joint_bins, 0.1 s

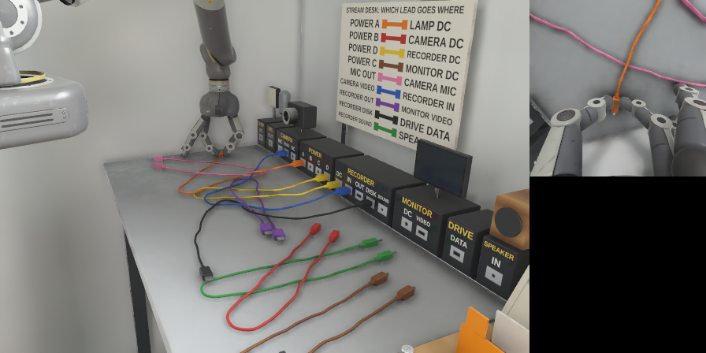R joints -2 64 32 81 -54 55 -108, 647 244 883, -1 1 -100, -76 65 2, 7, tips 0 -19 174, 30 100 174, 0 11 177, -30 106 172. Torso joints 879. Base. Camera -112 -824 1267, 62 71 -34, 75 -66 0

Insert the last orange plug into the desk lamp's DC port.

128 128 128 128 128 128 128 0 128 128 128 128 128 128 128 128 128 128 128 128 128 128 128 128
